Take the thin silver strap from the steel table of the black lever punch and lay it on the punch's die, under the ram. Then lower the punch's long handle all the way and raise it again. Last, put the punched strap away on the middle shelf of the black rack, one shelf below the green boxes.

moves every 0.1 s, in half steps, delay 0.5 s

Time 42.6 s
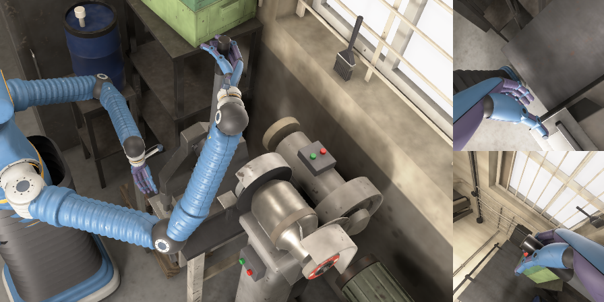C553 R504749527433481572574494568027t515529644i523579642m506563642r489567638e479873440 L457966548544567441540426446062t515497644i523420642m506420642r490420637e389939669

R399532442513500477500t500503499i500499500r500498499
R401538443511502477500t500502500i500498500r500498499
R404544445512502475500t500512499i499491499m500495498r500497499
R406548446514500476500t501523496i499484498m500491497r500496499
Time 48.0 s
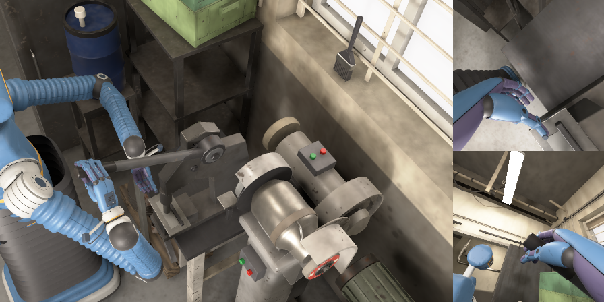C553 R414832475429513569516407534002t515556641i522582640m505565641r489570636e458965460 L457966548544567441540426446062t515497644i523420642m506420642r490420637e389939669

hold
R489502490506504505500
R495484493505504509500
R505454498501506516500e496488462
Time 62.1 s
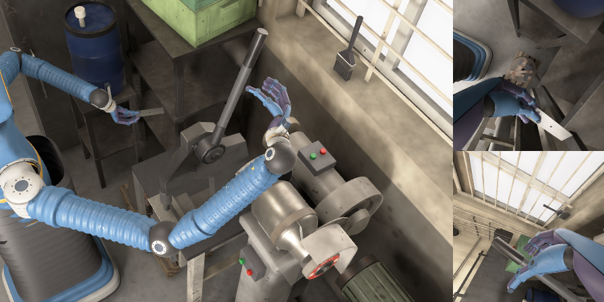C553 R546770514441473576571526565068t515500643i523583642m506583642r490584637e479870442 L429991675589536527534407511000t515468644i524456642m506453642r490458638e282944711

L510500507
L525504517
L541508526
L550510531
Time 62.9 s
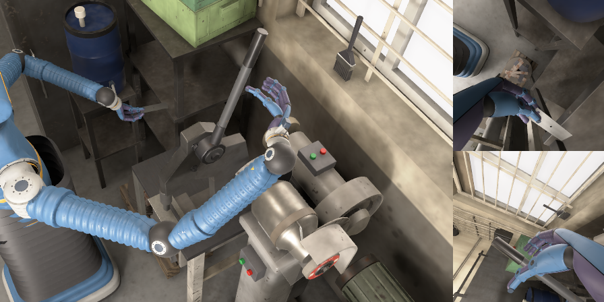C553 R546770513441473576571526565068t515500643i523583642m506583642r490584637e479870442 L435994682588536532534407513000t515468644i524456642m506453642r490458638e286947711

L525510517
L520510514
L516510512
L514510511
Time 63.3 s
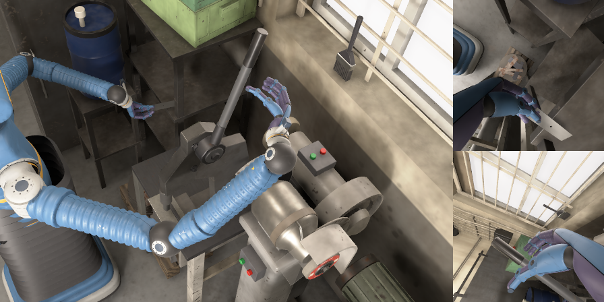C553 R547770514441473576571526565068t515500643i523583642m506583642r490584637e479870442 L447997689588535532534406511000t515468644i524456642m506453642r490458638e295949710

L508506506
hold
hold
hold
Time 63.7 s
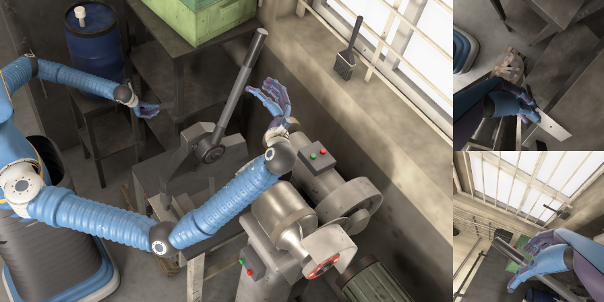C553 R546770513441473576571526565068t515500643i523583642m506583642r490584637e479870442 L452999693588536532534407511000t515468644i523456643m506454642r490458638e299951709

L497496501497498501500t501493500i499504498m500502499
L499496502496498505500t500501500i500500501m500501500
L500494500497500505500i500499500m500499500r500499500
L500494500497500505500t500501500
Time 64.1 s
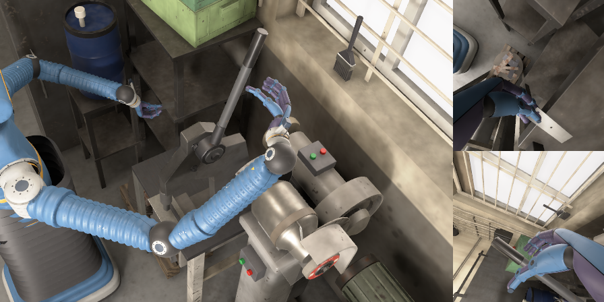C553 R546770513441473576571526565068t515500643i523583642m506583642r490584637e479870442 L454999693588535532534406511000t515468644i523456643m506454642r490458638e300951708

L499496502497500505500t500501500i500499499m500499500r500498500
L499496502497500505500m500498499r500498500
Lt500506500i500495499m500495499r500494500
L497498501t500509501i499487500m500490500r500491499
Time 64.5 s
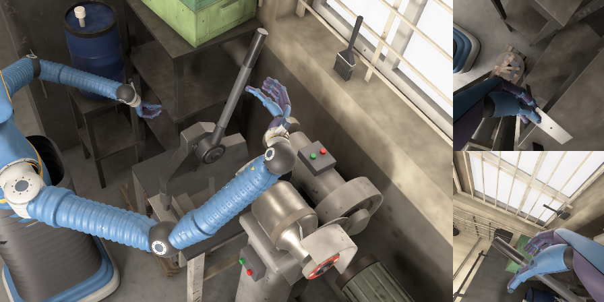C553 R546770513441473576571526565068t515500643i523583642m506583642r490584637e479870442 L454999693587538532536408513001t515470644i523454644m507454643r490458638e301951708

Lt500511500i499485499m500488500r500486500
Lt500511500i500487500m500488501r500483500
Lt500511499i500490500m500489500r500486500
Lt500512499i500490500m500489500r500488500
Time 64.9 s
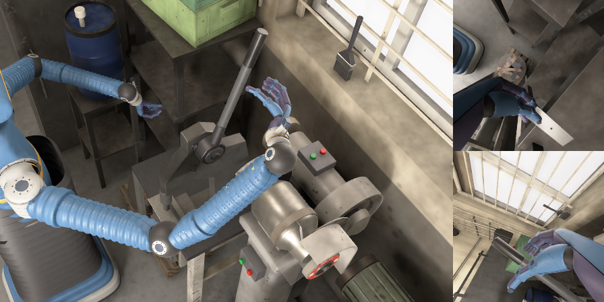C553 R546770514441473576571526565068t515500643i523583642m506583642r490584637e479870442 L454999693585542531539409515005t515471644i523452643m507451642r490454638e303951709

Lt500512499i500490500m499489500r500488500
Lt500512499i500489500m499489500r500488500
Li500492500m500491500r500491500
Li500495500m500495500r500495500
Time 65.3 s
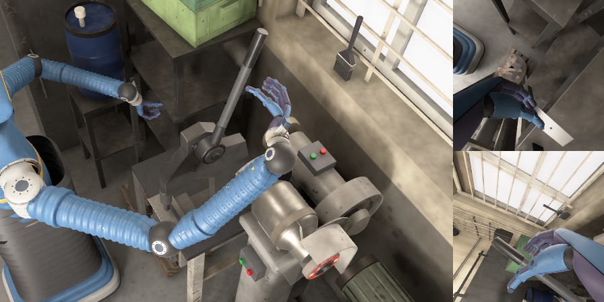C553 R546770513441473576571526565068t515500643i523583642m506583642r490584637e479870442 L454999693585542531539409515034t515485644i523435642m507436642r490436637e302951709

Lt500500499
Lt500498500
hold
L498496499499498502500
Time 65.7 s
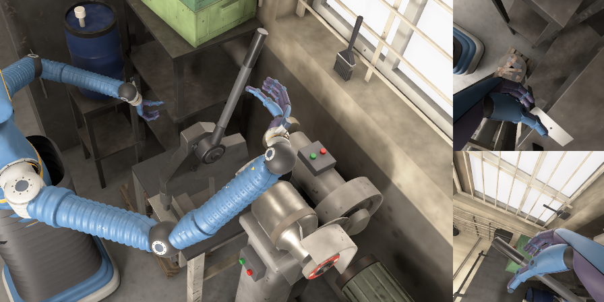C553 R546770513441473576571526565068t515500643i523583642m506583642r490584637e479870442 L454999693585542531539409515062t515498643i523422642m506422642r490421637e302951709

L501496498497494505500
L504496497496488509500
L507498495493484510500
L508498493491480514500
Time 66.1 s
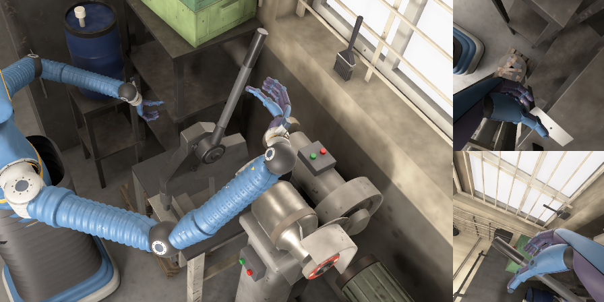C553 R546770513441473576571526565068t515500643i523583642m506583642r490584637e479870442 L454999693585542531539409515062t515498643i523420642m506420642r490420637e302951709

L508498493491478514500
L508496493491480514500
L507496495491480514500
L507496495490478515500
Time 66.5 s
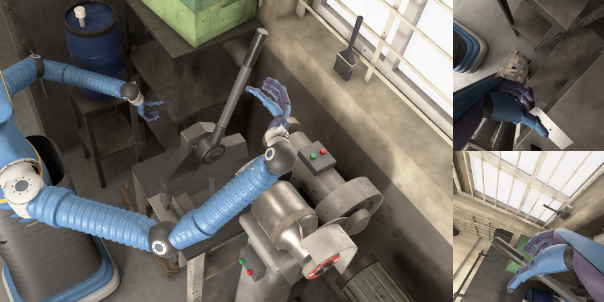C553 R546770513441473576571526565068t515500643i523583642m506583642r490584637e479870442 L455999693580547536543412521062t515498643i523420642m506420642r490420637e307952708

L507498495490478515500
L509500495494482513500
L506506496496486509500
L503514499497490507500
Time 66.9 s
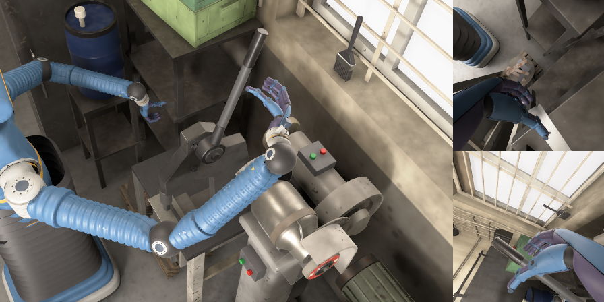C553 R546770514441473576571526565068t515500643i523583642m506583642r490584637e479870442 L456999692569557544547418533062t515498643i523420642m506420642r490420637e316953705

L498520499
L498518499
hold
L504502506
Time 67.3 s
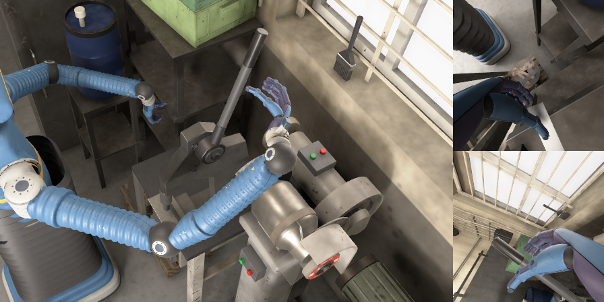C553 R546770513441473576571526565068t515500643i523583642m506583642r490584637e479870442 L457999691557566549549425543062t515498643i523420642m506420642r490420637e324955703

L516502512t500496501
L528502520
L537502525t500495501
L539500525t500494501
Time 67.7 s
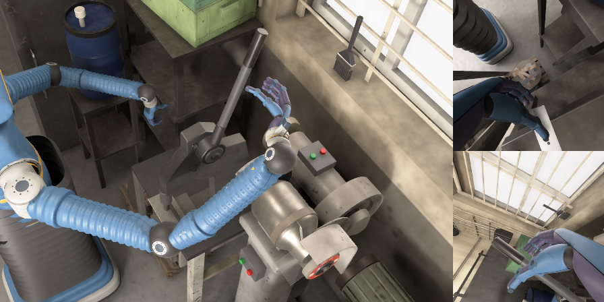C553 R546770513441473576571526565068t515500643i523583642m506583642r490584637e479870442 L457999691555567550550426545065t515500643i523420642m506420642r490420637e325956701

L533500523t500493501
L523500518
L511502510t500493501
hold
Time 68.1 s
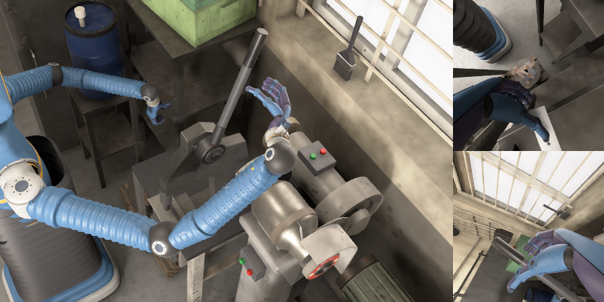C553 R546770513441473576571526565068t515500643i523583642m506583642r490584637e479870442 L463999694555567550549425545066t515501643i523420642m506420642r490420637e329956701

Lt500493501
hold
Lt500495501i500498500m500498500r500498500
L499498502t500499500i500494500m500494500r500494500
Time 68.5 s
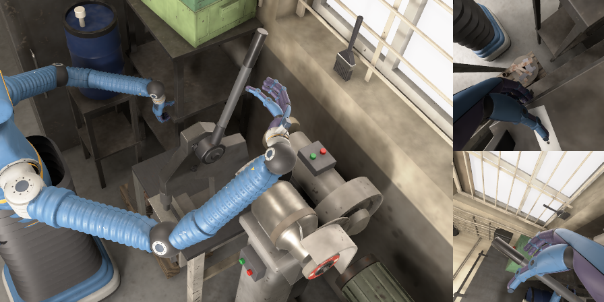C553 R546770513441473576571526565068t515500643i523583642m506583642r490584637e479870442 L468999697555567550549425545064t515499643i523420642m506420642r490420637e334955700

L499492502t500504499i500491500m500491500r500491500
L498486499t500509499i500490500m500490500r500490500
L498484499t500513501i500490500m500490500r500490500
L496484498t500511500i500489500m500489500r500489500
L492486498t500514498i500489500m500489500r500489500
L484490492t500513496i500489500m500489500r500489500
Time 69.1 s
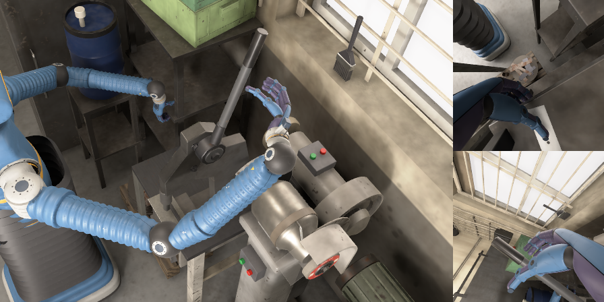C553 R546770513441473576571526565068t515500643i523583642m506583642r490584637e479870442 L468999698555567550549425545068t515499643i523416642m506416642r489416637e334955700

L473494487t500513496i500490500m500489500r500489500
L457494475i500492500m500492500r500492500
L441494465t500505498
L430492455
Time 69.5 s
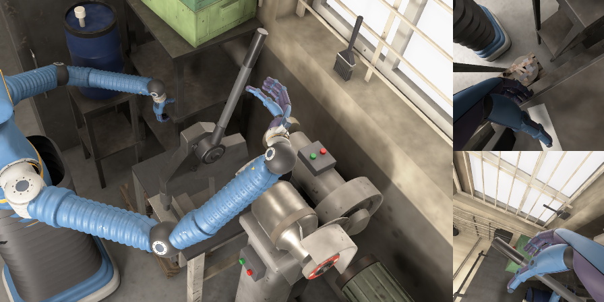C553 R546770514441473576571526565068t515500643i523583642m506583642r490584637e479870441 L468999697555567550550426545094t515512643i523403642m506402642r489402637e334954700

L427490449
L426490442
L427490440
L430490442
